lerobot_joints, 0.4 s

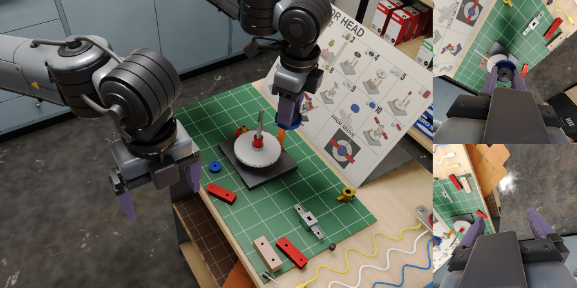R joints 8 -5 -40 91 8 -101 33, 391 29 1127, 0 0 -100, 0 -100 0, 94. L joints -21 -6 16 112 13 -90 0, 290 344 1067, 1 1 -100, 49 -87 0, 33. Torso joints 786. Base. Camera 723 -54 1619, -58 31 -75, 48 88 0
{"right_j1.pos": 8.0, "right_j2.pos": -5.0, "right_j3.pos": -40.2, "right_j4.pos": 91.3, "right_j5.pos": 7.9, "right_j6.pos": -100.8, "right_j7.pos": 32.7, "right_grip.pos": 100, "left_j1.pos": -20.5, "left_j2.pos": -5.9, "left_j3.pos": 16.1, "left_j4.pos": 112.1, "left_j5.pos": 13.0, "left_j6.pos": -90.3, "left_j7.pos": -0.4, "left_grip.pos": 35, "t1.pos": 785.9, "forward.pos": 0.0, "left.pos": 0.0, "turn_left.pos": 0.0}

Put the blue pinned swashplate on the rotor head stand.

{"right_j1.pos": 8.1, "right_j2.pos": -5.0, "right_j3.pos": -40.2, "right_j4.pos": 91.3, "right_j5.pos": 7.9, "right_j6.pos": -100.7, "right_j7.pos": 32.7, "right_grip.pos": 100, "left_j1.pos": -30.7, "left_j2.pos": -10.1, "left_j3.pos": 15.4, "left_j4.pos": 120.5, "left_j5.pos": 13.0, "left_j6.pos": -88.1, "left_j7.pos": -1.2, "left_grip.pos": 0, "t1.pos": 785.9, "forward.pos": -0.1, "left.pos": 0.0, "turn_left.pos": 0.0}
